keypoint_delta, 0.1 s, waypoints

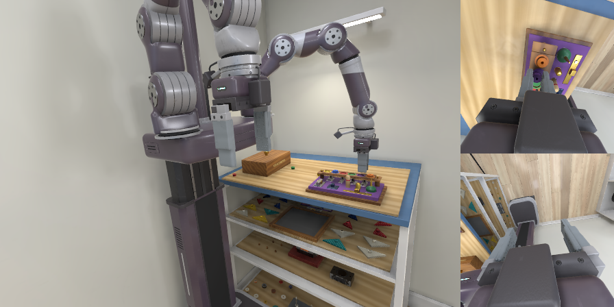R 20 90 382, 0 100 0, -65 0 -76, 94. L 479 308 820, 1 100 0, -64 1 -76, 19. Base. Camera 405, -3 23 97, 99 11 0

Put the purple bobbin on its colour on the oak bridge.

R500500501501500499501500499 L495503498503501504496501496 B500500500
